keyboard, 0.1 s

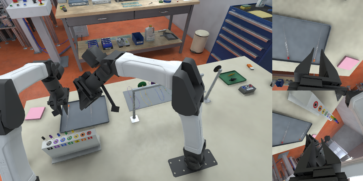R -209 464 358, -74 64 -21, -25 -55 -80, 22. L -354 588 414, 0 100 -1, -97 0 -23, 22. Camera 647, 0 72 70, 100 0 0

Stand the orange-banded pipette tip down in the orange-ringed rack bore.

R> d3 r1 w3 k1 j1
